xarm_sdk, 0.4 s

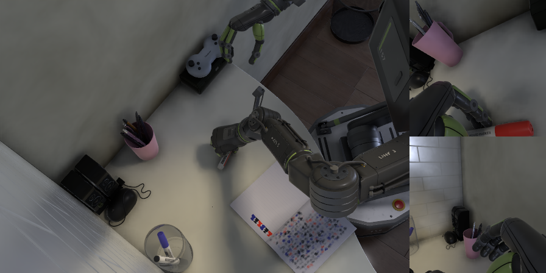R 464 -66 270, 27 64 -72, 95 -7 29, 42, tips 15 18 124, 21 76 126, 4 76 126, -12 76 122, -28 78 109. L 529 61 16, 1 4 -100, -98 20 0, 11, tips 5 -27 124, 28 -50 125, 10 -57 125, -10 -38 58, -21 -41 53. Camera 531 564 1259, 4 -40 -91, -99 12 -10
right.set_servo_cartesian([463.7, -66.2, 270.4, 158.2, -38.9, 99.7])
right.set_gripper_position(376)
right.move_thumb(15.0, 18.5, 124.2)
right.move_index(21.0, 75.9, 125.9)
right.move_middle(3.6, 75.9, 125.7)
right.move_ring(-12.5, 76.3, 122.0)
right.move_little(-27.5, 78.0, 109.5)
left.set_servo_cartesian([529.0, 61.2, 16.0, -180.0, 2.5, -101.6])
left.set_gripper_position(102)
left.move_thumb(5.3, -26.9, 124.2)
left.move_index(27.7, -49.9, 125.2)
left.move_middle(9.5, -57.0, 125.4)
left.move_ring(-9.6, -37.8, 58.3)
left.move_little(-21.5, -40.6, 52.7)

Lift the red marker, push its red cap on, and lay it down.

right.set_servo_cartesian([463.4, -65.9, 270.6, 158.1, -38.8, 99.7])
right.set_gripper_position(380)
right.move_thumb(14.9, 17.9, 124.9)
right.move_index(21.3, 76.3, 126.1)
right.move_middle(3.6, 76.5, 125.6)
right.move_ring(-12.5, 76.6, 122.0)
right.move_little(-27.5, 77.8, 109.5)
left.set_servo_cartesian([528.9, 61.7, 15.5, -180.0, 2.5, -101.6])
left.set_gripper_position(340)
left.move_thumb(13.2, -20.7, 124.0)
left.move_index(24.5, -74.8, 124.3)
left.move_middle(7.5, -72.3, 125.0)
left.move_ring(-9.6, -38.8, 63.3)
left.move_little(-21.5, -39.7, 56.7)
